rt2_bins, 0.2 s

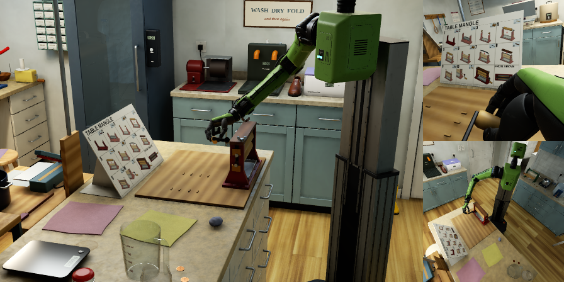R 361 -449 129, 47 54 -70, 82 -57 10, 18, tips 13 31 124, 23 64 125, 5 65 125, -10 43 55. Base. Camera 1236 1518 889, -38 -86 -34, -92 40 -1

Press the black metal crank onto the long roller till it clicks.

0 128 128 128 128 128 128 245 128 128 128 128 128 128 128 128 128 128 128 128 128 128 104
